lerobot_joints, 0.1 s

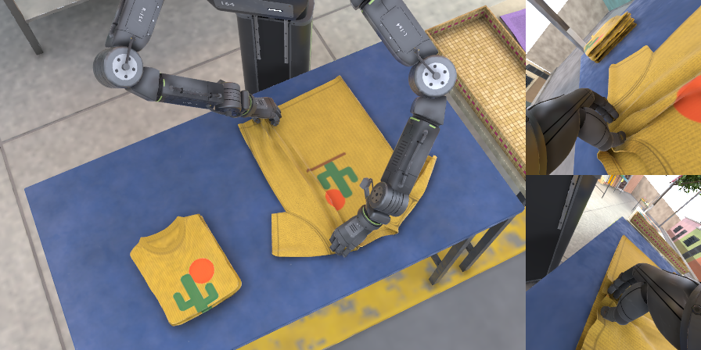R joints 76 14 -132 111 72 -21 -23, 225 34 793, -1 0 -100, -54 84 0, 22, tips 12 22 104, 17 57 105, 3 57 105, -11 57 102, -23 59 92. L joints 54 52 -84 67 114 -33 -58, 545 308 793, 0 0 -100, -65 76 0, 24, tips 13 -22 104, 17 -58 105, 3 -58 105, -10 -57 102, -23 -59 92. Torso joints 780. Base. Camera 1095 270 2268, -42 -12 -90, -20 98 -4
{"right_j1.pos": 75.5, "right_j2.pos": 14.0, "right_j3.pos": -131.7, "right_j4.pos": 111.3, "right_j5.pos": 71.7, "right_j6.pos": -20.5, "right_j7.pos": -22.9, "right_grip.pos": 28, "right_thumb_x.pos": 12.5, "right_thumb_y.pos": 22.0, "right_thumb_z.pos": 104.3, "right_index_x.pos": 17.4, "right_index_y.pos": 57.0, "right_index_z.pos": 105.1, "right_middle_x.pos": 3.5, "right_middle_y.pos": 57.1, "right_middle_z.pos": 104.9, "right_ring_x.pos": -10.5, "right_ring_y.pos": 57.2, "right_ring_z.pos": 102.0, "right_little_x.pos": -23.3, "right_little_y.pos": 59.0, "right_little_z.pos": 92.1, "left_j1.pos": 53.7, "left_j2.pos": 52.5, "left_j3.pos": -83.9, "left_j4.pos": 67.4, "left_j5.pos": 113.6, "left_j6.pos": -33.2, "left_j7.pos": -58.1, "left_grip.pos": 29, "left_thumb_x.pos": 12.5, "left_thumb_y.pos": -21.8, "left_thumb_z.pos": 103.9, "left_index_x.pos": 17.3, "left_index_y.pos": -58.0, "left_index_z.pos": 104.8, "left_middle_x.pos": 2.8, "left_middle_y.pos": -58.3, "left_middle_z.pos": 104.7, "left_ring_x.pos": -10.5, "left_ring_y.pos": -56.7, "left_ring_z.pos": 102.0, "left_little_x.pos": -22.7, "left_little_y.pos": -58.8, "left_little_z.pos": 92.1, "t1.pos": 780.1, "forward.pos": 0.0, "left.pos": 0.0, "turn_left.pos": 0.0}

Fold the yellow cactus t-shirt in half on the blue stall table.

{"right_j1.pos": 75.4, "right_j2.pos": 13.8, "right_j3.pos": -131.9, "right_j4.pos": 110.9, "right_j5.pos": 72.1, "right_j6.pos": -20.3, "right_j7.pos": -23.3, "right_grip.pos": 36, "right_thumb_x.pos": 12.5, "right_thumb_y.pos": 18.5, "right_thumb_z.pos": 104.9, "right_index_x.pos": 18.3, "right_index_y.pos": 60.6, "right_index_z.pos": 105.9, "right_middle_x.pos": 3.4, "right_middle_y.pos": 59.3, "right_middle_z.pos": 105.8, "right_ring_x.pos": -10.5, "right_ring_y.pos": 57.3, "right_ring_z.pos": 102.0, "right_little_x.pos": -23.1, "right_little_y.pos": 58.6, "right_little_z.pos": 92.1, "left_j1.pos": 53.5, "left_j2.pos": 52.2, "left_j3.pos": -83.8, "left_j4.pos": 67.0, "left_j5.pos": 113.8, "left_j6.pos": -33.3, "left_j7.pos": -58.4, "left_grip.pos": 19, "left_thumb_x.pos": 13.5, "left_thumb_y.pos": -31.8, "left_thumb_z.pos": 102.9, "left_index_x.pos": 17.3, "left_index_y.pos": -52.9, "left_index_z.pos": 104.8, "left_middle_x.pos": 3.8, "left_middle_y.pos": -56.3, "left_middle_z.pos": 104.7, "left_ring_x.pos": -10.5, "left_ring_y.pos": -53.7, "left_ring_z.pos": 102.0, "left_little_x.pos": -22.7, "left_little_y.pos": -54.7, "left_little_z.pos": 92.1, "t1.pos": 779.7, "forward.pos": 0.0, "left.pos": -0.2, "turn_left.pos": 0.0}
